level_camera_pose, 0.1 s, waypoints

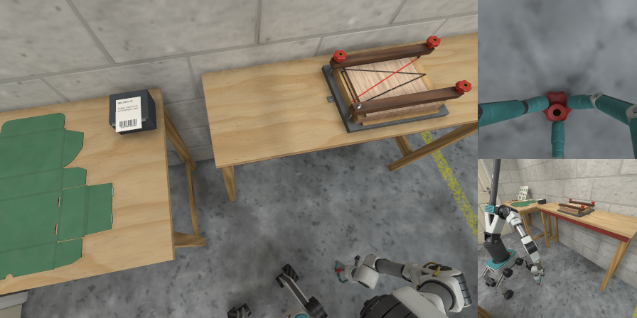R 571 1418 -141, 0 100 0, 59 0 -81, 24, tips 0 -18 199, 16 10 200, -16 10 200. Base. Head -34 69. Camera 1442, 0 93 36, 100 0 0
R643854215500600500559500419024t500500500i500500500m500500500 B500500500 E500500

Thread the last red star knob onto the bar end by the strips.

R643854215500600500559500419009t500521492i473484487m528483487 E501500
